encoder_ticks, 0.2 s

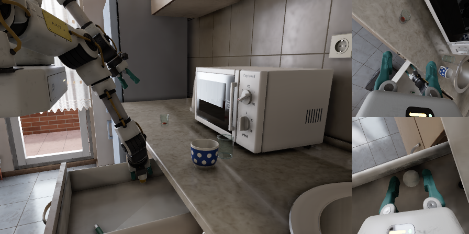R joints -60 96 -24 79 -38 -39 -158, 380 138 764, 20 51 -83, 98 -9 17, 49. L joints 95 31 61 142 -149 6 -43, 383 330 1086, 57 0 -82, 45 -83 32, 72. Torso joints 820. Camera 245 -656 1178, 32 92 -24, 95 -33 -1
1363,3141,1774,2952,1613,1600,248,49,3128,2397,2741,3661,356,2114,1564,72,820

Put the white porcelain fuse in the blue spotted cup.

1364,3143,1773,2948,1611,1602,251,9,3127,2396,2740,3660,357,2114,1564,72,820
